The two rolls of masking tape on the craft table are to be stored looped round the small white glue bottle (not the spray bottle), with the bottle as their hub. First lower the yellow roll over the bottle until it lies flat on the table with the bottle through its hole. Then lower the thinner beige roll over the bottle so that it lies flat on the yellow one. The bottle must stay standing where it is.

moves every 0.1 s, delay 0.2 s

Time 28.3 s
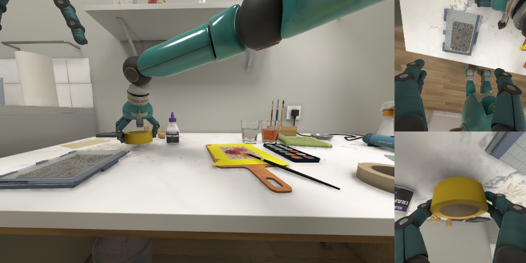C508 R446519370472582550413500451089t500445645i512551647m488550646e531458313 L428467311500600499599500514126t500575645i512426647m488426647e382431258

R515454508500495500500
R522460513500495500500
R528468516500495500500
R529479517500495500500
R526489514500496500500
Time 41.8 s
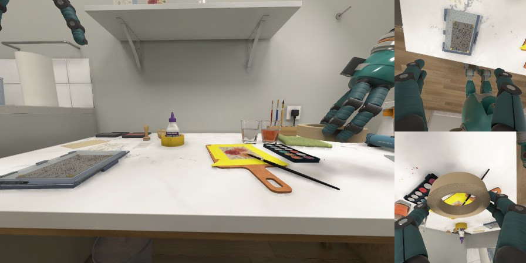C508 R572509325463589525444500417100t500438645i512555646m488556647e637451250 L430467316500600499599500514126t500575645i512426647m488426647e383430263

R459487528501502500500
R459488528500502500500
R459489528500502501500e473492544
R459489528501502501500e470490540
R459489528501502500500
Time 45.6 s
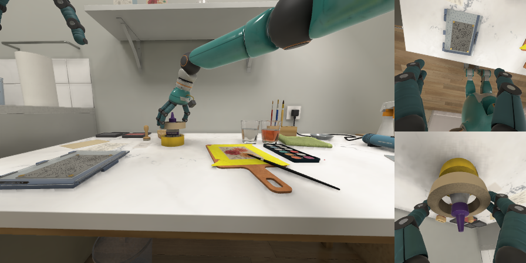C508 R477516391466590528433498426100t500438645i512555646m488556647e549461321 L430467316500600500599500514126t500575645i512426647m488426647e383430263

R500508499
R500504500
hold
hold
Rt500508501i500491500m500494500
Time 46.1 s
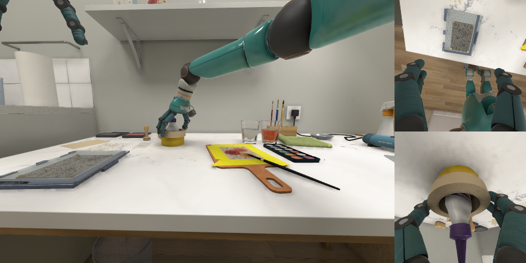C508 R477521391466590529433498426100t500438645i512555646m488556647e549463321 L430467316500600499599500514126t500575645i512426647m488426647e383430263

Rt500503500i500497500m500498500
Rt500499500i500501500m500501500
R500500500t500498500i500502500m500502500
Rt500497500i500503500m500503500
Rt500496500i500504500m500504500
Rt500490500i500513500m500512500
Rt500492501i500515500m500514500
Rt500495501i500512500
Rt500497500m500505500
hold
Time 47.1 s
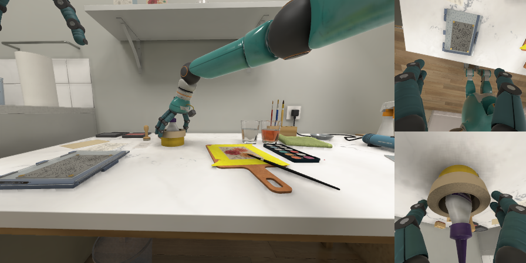C508 R477521391466590528433498426126t500426645i512571646m488571647e549463321 L430467316500600499599500514126t500575645i512426647m488426647e383430263

Rt500499500
hold
R502497498
R505492496
R510483492
R513475488
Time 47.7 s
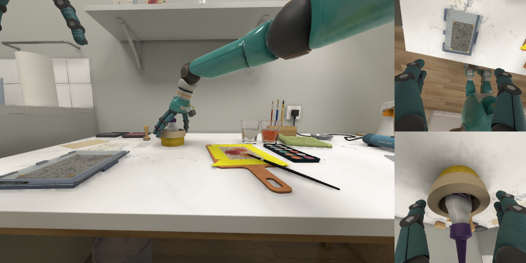C508 R478520391466590528433498426126t500425646i512574646m488574647e551462321 L430467316500600499599500514126t500575645i512426647m488426647e383430263

R518467485e529473496
R521464482
R523461480
R523463480
R520467483
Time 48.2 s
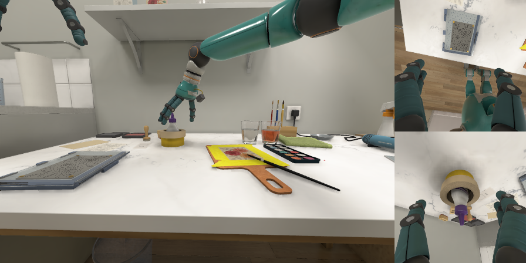C508 R487504383466590529433498426126t500425646i512574646m488574647e567449319 L430467316500600499599500514126t500575645i512426647m488426647e383430262

R516473486
R511482491
R507489495e506491495
R503496498
hold
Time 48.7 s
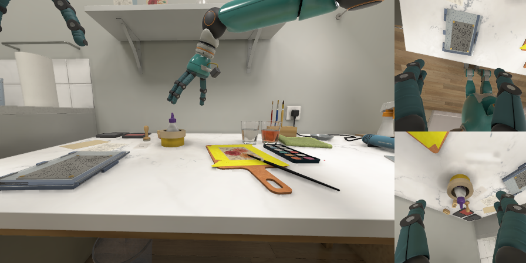C508 R496489376466590529432498426126t500425646i512574646m488574647e577442315 L430467316500600499599500514126t500575645i512426647m488426647e383431263

hold
R500500500
hold
hold
hold
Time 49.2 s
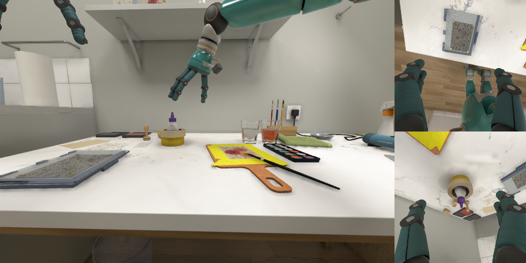C508 R494488371466590528433498426126t500425646i512574646m488574647e574441311 L428467311500600499599500514126t500575645i512426647m488426647e382430258

hold
hold
hold
hold
hold
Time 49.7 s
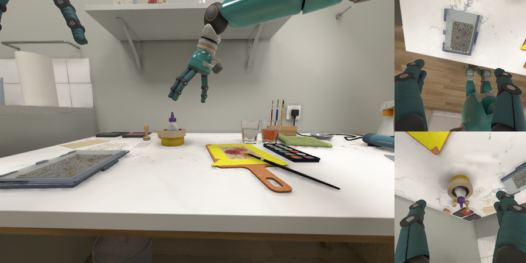C508 R494488371466590528433498426126t500425646i512574646m488574647e575441311 L428467311500600499599500514126t500575645i512426647m488426647e382431258

done
